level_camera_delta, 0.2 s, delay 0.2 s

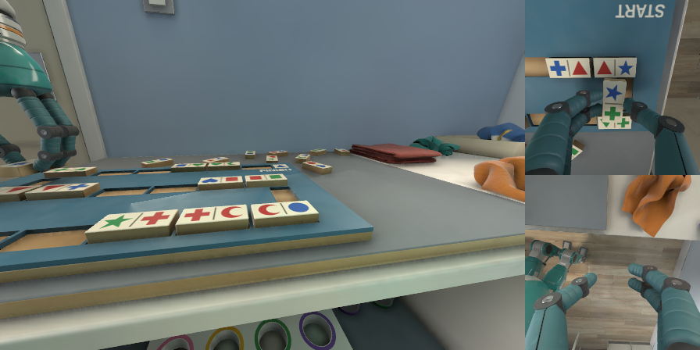R 411 -91 114, 0 100 -1, 96 0 27, 44, tips 0 -31 146, 12 30 146, -12 30 147. L -339 55 254, -1 100 0, -99 -1 -10, 25, tips 0 22 145, 12 -19 146, -12 -20 146. Base. Head 6 17. Camera 126, 0 30 96, 100 0 0

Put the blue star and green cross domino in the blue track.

R500500500500500500501t500500500i500501500m500500500 L478507503500493500485t500490497i500507498m500506498 E500500
